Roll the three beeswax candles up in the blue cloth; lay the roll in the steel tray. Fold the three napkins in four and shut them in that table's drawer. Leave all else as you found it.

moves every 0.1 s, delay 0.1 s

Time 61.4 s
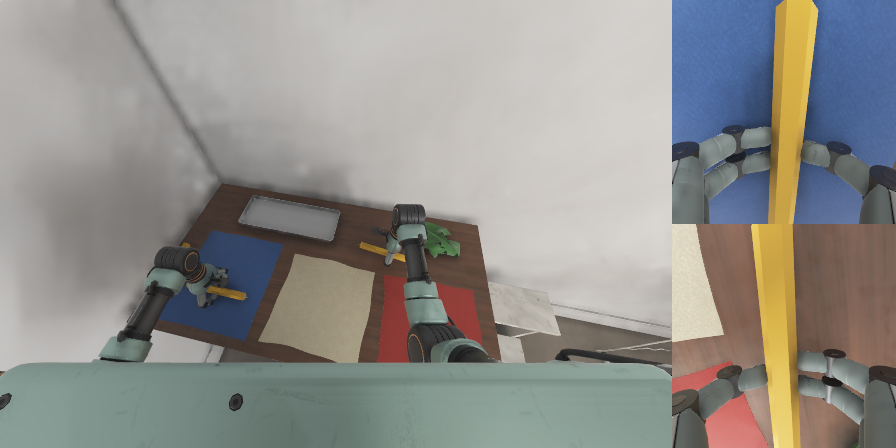C555 R547679342496600501535500594020t500479629i512517630m488517630e552625259 L403686311500600500479500402021t500521630i512483630m488483631e400618229 E500555

L500505498
L500504498
L500502498
Lt500497499i500504498m500504498
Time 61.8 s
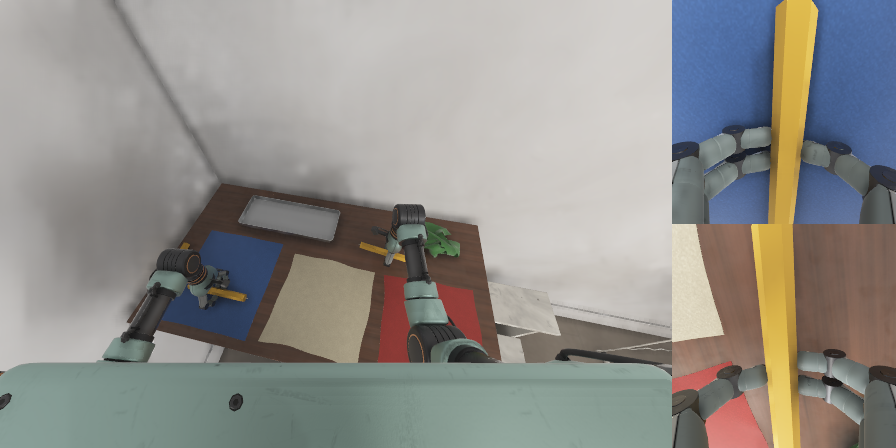C555 R547679342496600501535500594020t500479629i512517630m488517630e552625259 L402688311500600500479500402021t500521630i512483630m488483631e401618229 E500555

hold
hold
hold
hold
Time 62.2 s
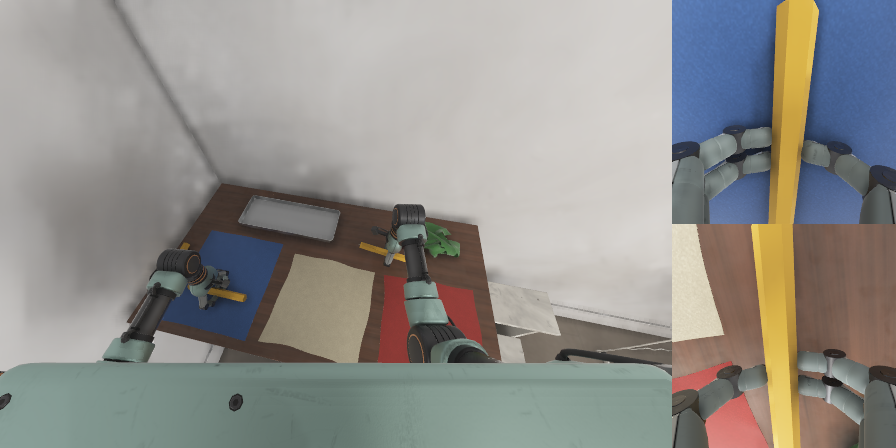C555 R547679342496600501535500594020t500479629i512517630m488517630e552625259 L402688311500600500479500402020t500522630i512484630m488484630e401618229 E500555

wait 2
L499500498t500498500i500501500m500501500
Lt500500499i500501500m500501500
Lt500501500i500498500m500498500
Lt500503500i500497500m500497500
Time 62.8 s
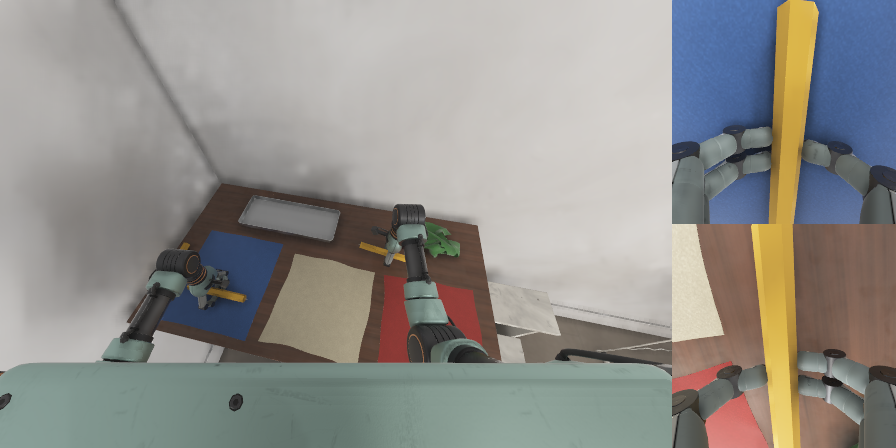C555 R547679342496600501535500594020t500479629i512517630m488517630e552625259 L402688311500600500479500402023t500523630i512483630m488483630e401618229 E500555

L501499499t500504500i500496500m500496500
Lt500506499i500492500m500492500
Lt500503499
Ri500498500m500497498
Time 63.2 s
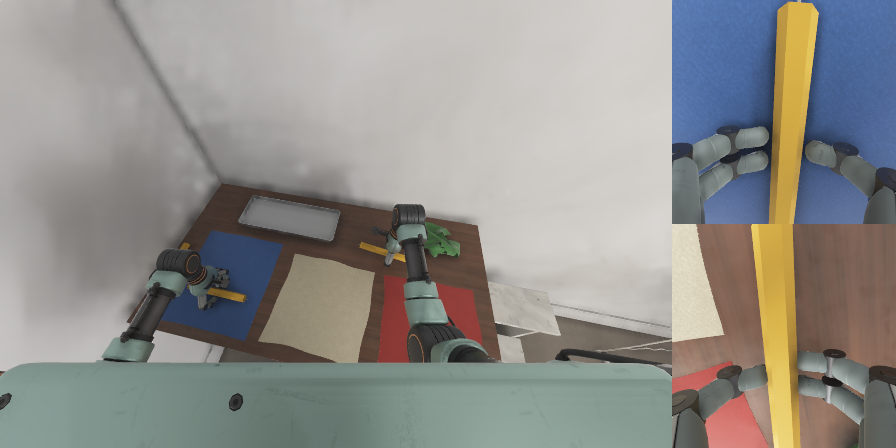C555 R547679342496600501535500594020t500479629i512517630m488517630e552625259 L402688311500600500479500402034t500528630i512477630m488477630e401618229 E500555

hold
Li500499500
hold
hold
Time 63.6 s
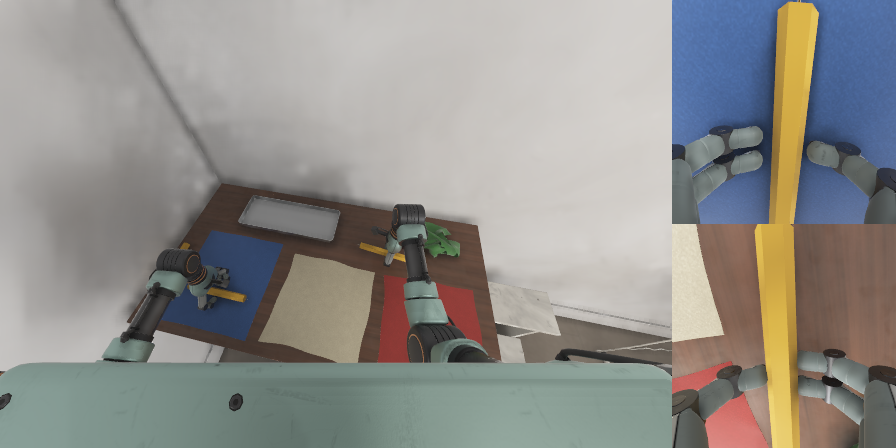C555 R547679342496600501535500594020t500479629i512517631m488516630e552625259 L402688311500600500479500402035t500527629i512475630m488474630e401618229 E500555

Lt500499500
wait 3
L500499498t500501500i500498500m500499500
L500496498
L500491498i500499500m500499500
L499487498
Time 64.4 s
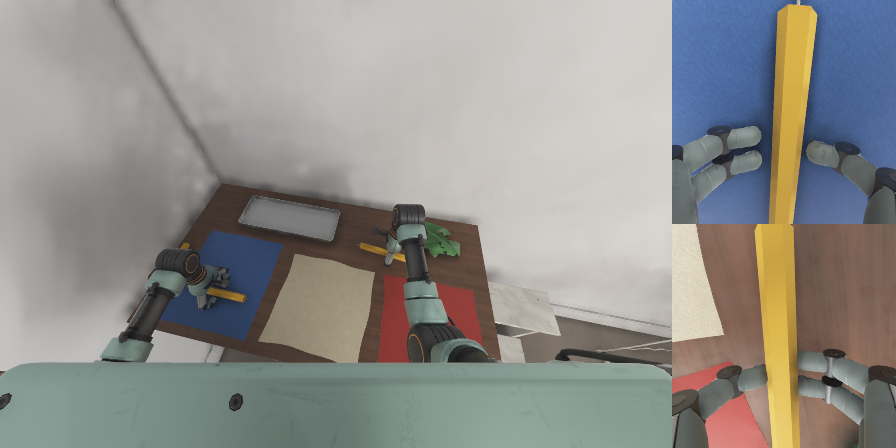C555 R547679342496600501535500594020t500479629i512517631m488516630e552625259 L402685311500600500479500402037t500528629i512473630m488474631e400617229 E500555

L499485498
L499484499
L499484499
L499486499
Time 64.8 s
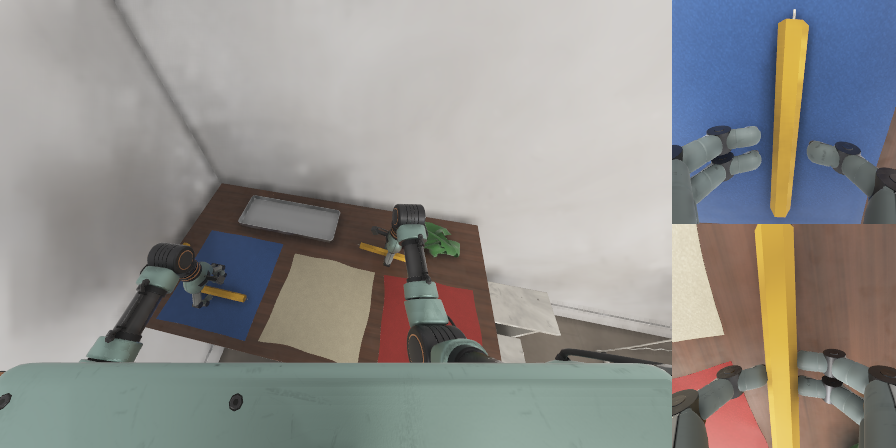C555 R547679342496600501535500594020t500479629i512517631m488516630e552625259 L402679311500600500479500402037t500528629i512473630m488473631e396614229 E500555

Ri500497499m500498500 L499491498
L500496498
hold
hold
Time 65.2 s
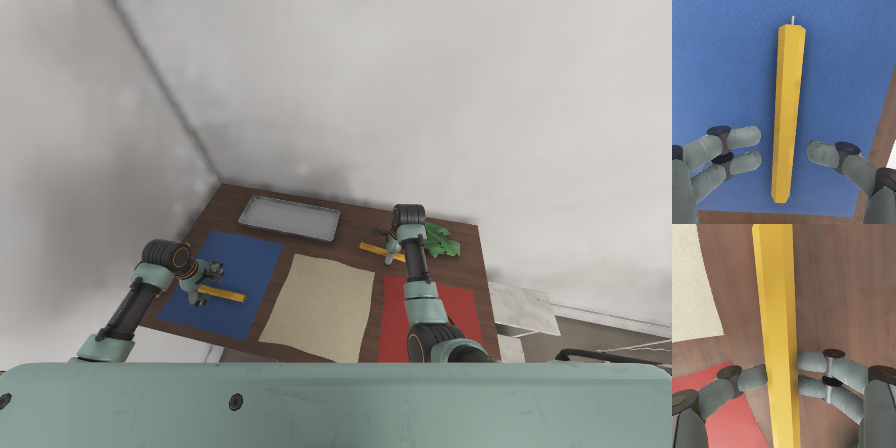C555 R547679342496600501535500594020t500479629i512517631m488516630e552625259 L402677311500600500479500402037t500528629i512473630m488473631e394613229 E500555

hold
L497498500500496500500t500507502i500492504m500492504
L494497501500492500500t500510509i500484515m500483515
L492497502501491501500t500522516i500479515m500478515
L492497502501489501500t500527513i500478510m500478510
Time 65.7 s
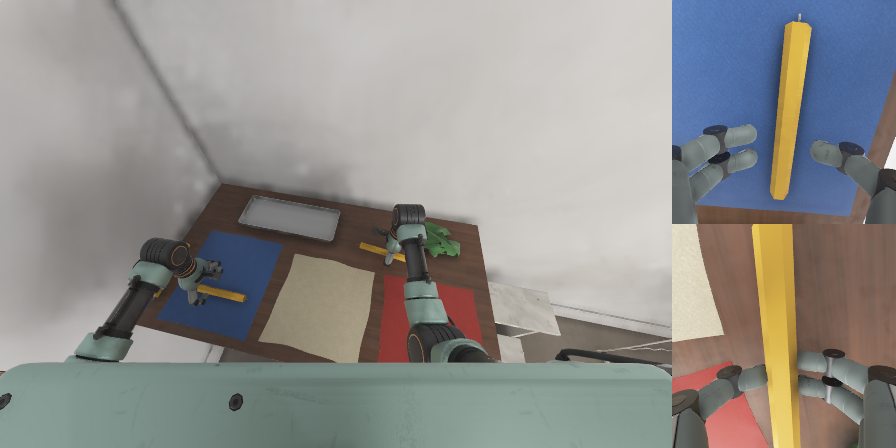C555 R547679342496600501535500594020t500479629i512517631m488516630e552625259 L399676312500600500488500401065t500539639i512458643m488457643e392612230 E500555

L492496502500488500500t500527507i500476504m500476504
L491496503500488500500t500525501i500476501m500476501
L490496504500487500500
L490496503500487500500t500508499i500491499m500491499
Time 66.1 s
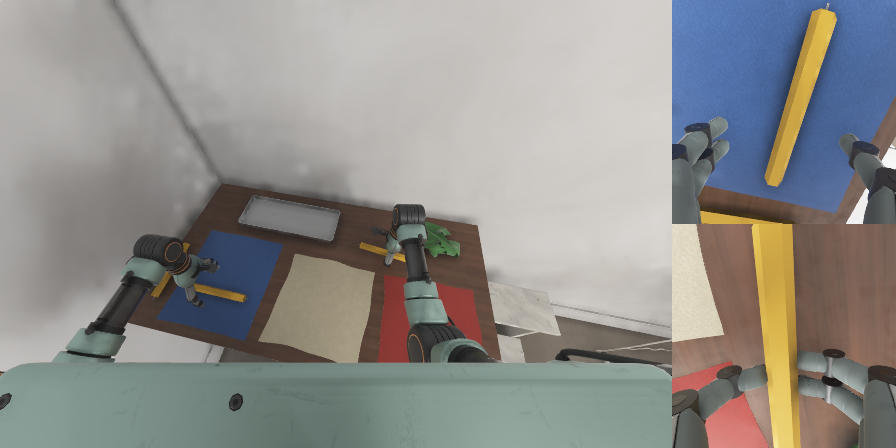C555 R547679342496600501535500594020t500479629i512517631m488516630e552625259 L395674314500600500507500400126t500572646i512429647m488429647e390610232 E500555

L490495503501486501500t500504500
L490496503501486501500t500502500
L490496504500486500500
L490496504500485500500
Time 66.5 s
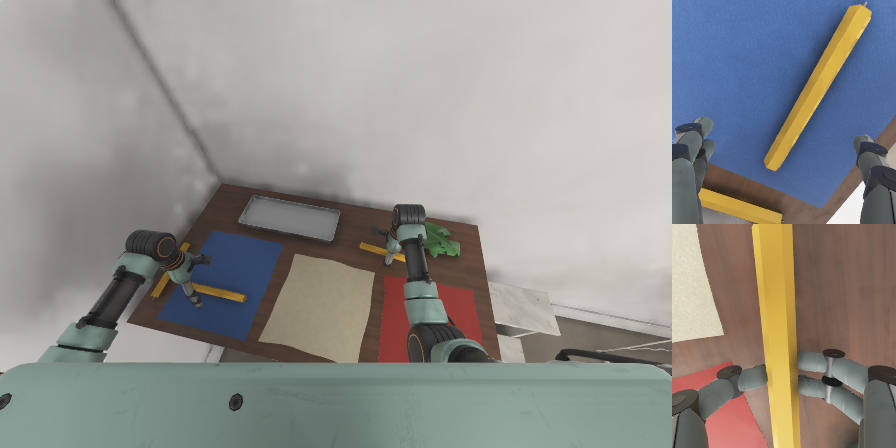C555 R547679342496600501535500594020t500479629i512517631m488516630e552625259 L391672316500600500529500404126t500576645i512426646m488426646e388608234 E500555

L490497503501486501500
L489497503501486501500
L490497503500486500500
L490498503500486500500
